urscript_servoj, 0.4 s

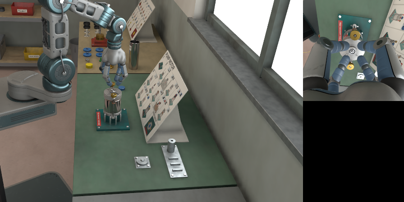R joints 61 -63 -6 130 -1 56 68, 406 -133 205, 0 1 -100, 42 -91 0, 33, tips 0 -26 157, 26 0 157, 0 26 158, -26 0 158. Torso joints 580. Base. Camera -338 -1310 919, 55 66 -50, 80 -60 8
servoj([1.0656, -1.1034, -0.1040, 2.2680, -0.0098, 0.9766, 1.1825])
rq_move(203)
set_thumb([0.000, -0.026, 0.157])
set_index([0.026, 0.000, 0.157])
set_middle([0.000, 0.026, 0.158])
set_ring([-0.026, 0.000, 0.158])
set_torso([0.580])
set_base([0.000, 0.000, 0.0000])

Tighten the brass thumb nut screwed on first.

servoj([1.1307, -1.1493, -0.0904, 2.2547, 0.0007, 0.9802, 0.4601])
set_middle([0.000, 0.026, 0.157])
set_ring([-0.025, 0.000, 0.158])
